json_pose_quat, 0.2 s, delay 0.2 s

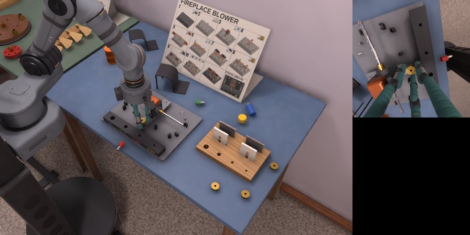R 344 -248 47, 0 0 -100, -89 -45 0, 30. Base. Camera -144 -841 940, 49 43 -76, 62 -78 -3
{"arm": {"position": [0.344, -0.248, 0.047], "rotation": [0.003, -0.853, 0.522, 0.001], "gripper": 0.030}, "base": [0.000, 0.000, 0.000]}

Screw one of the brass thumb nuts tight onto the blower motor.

{"arm": {"position": [0.345, -0.247, 0.045], "rotation": [0.002, -0.951, 0.310, 0.001]}}
